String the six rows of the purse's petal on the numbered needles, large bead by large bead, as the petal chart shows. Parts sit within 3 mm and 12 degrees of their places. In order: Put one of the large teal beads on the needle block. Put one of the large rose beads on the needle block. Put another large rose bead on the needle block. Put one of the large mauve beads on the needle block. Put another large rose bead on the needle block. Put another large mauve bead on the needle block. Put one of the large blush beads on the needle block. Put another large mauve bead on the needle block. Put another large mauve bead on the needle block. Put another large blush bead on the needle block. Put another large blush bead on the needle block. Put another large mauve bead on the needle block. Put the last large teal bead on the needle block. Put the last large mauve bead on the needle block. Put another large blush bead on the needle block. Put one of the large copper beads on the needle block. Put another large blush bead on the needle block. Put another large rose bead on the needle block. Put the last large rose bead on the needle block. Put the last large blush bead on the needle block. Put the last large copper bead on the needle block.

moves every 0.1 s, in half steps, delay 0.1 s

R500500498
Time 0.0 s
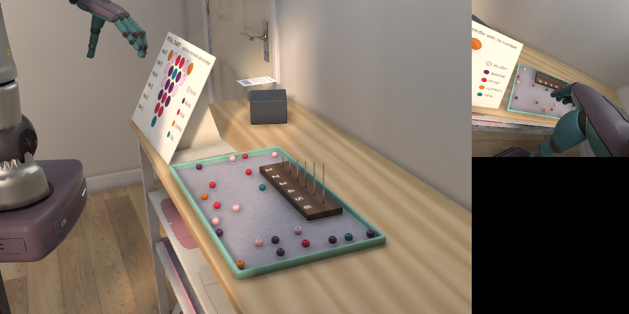C523 R430568575500600500600500496096t515488623i521606624m504606625r487607622l472604602e395498487

Rm500498500
Ri498500500m500481499r500489501l500498501
Ri496500500m500456485r500458494l502476507
Ri495500500m502446462r502437467l506446496
Rm502461457r503451448l507440468
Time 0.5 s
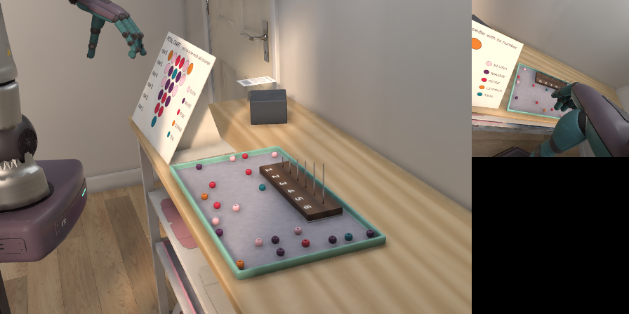C523 R430568575500600500600500496085t515488623i518605624m504570616r487575619l473587608e395498487

Ri498500500m502484470r502479458l505464455
Rl501490466
Rm500499494
Rt500501500i500499500m500500496r500501495l500501494
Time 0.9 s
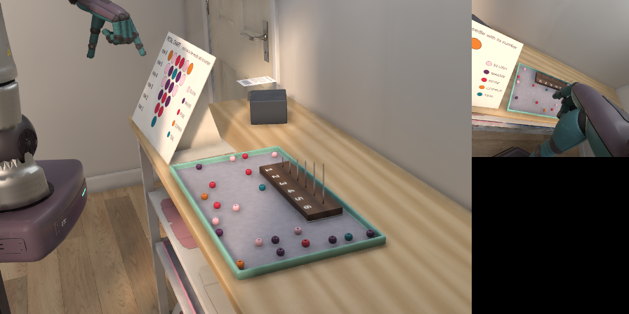C523 R430568575500600500600500496071t515488623i515605624m506544578r490539570l478538564e395498487

R506496494t500512501i500489501
R518494490t500515501i500487501
R542502481502490500500t500514501i500485501
R569520472502478500500t500513500i500486500
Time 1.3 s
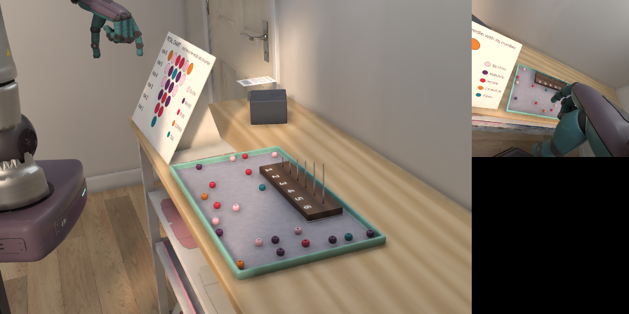C523 R432568574500600500600500496052t515501624i515593625m506544575r490540566l478539560e395498486

R587538466500468500500t500513500i500487500
R593548464500460500500t500513500i500488500
R589552464500458500500t500511500i500488500
R583552466502456498500t500509500i500488500
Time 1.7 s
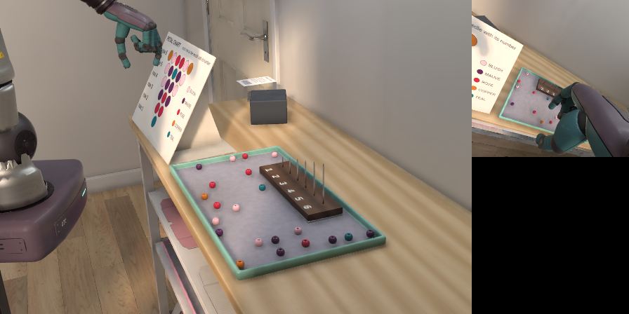C523 R446574570499600500599501515029t515516625i515576625m506544575r490540566l478539560e393498482

R579552468502454498500t500509500i500495500
R575554470502454498500t500504500i500495500
R573556470502454500500t501507498i501490498m500500499r500500499l500500499
R571558470502456500500t500503500i500498500m500499500r501500500l501500500
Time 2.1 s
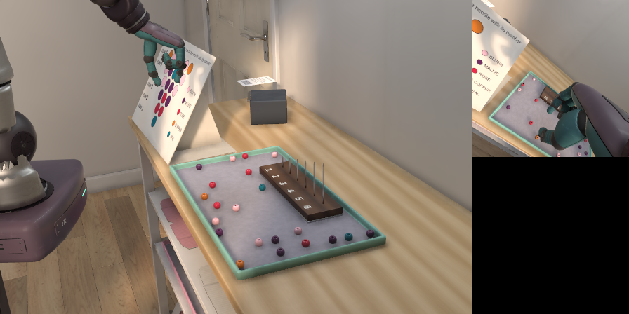C523 R460584565499600500591501541015t515525624i516567625m506544574r490540566l478539560e392498481

R569558470502458498500t501510498i501492498m500500499r500500499l501500499
R567558470502460498500t499498501i499503501m500500501r500500501l500500501
R565558472500462498500t499498501
R565564472500464498500t499496501i499505501
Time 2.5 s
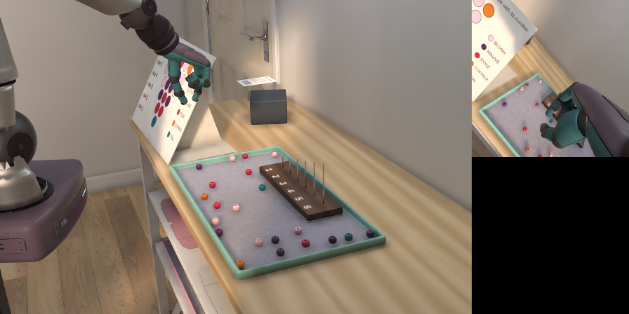C523 R471594561499600500578501563008t516530624i516562625m506543574r490540566l479539559e396498487

R563570474502468496500e579510536
R550566479502476498500
R532554485502486498500
R514534492
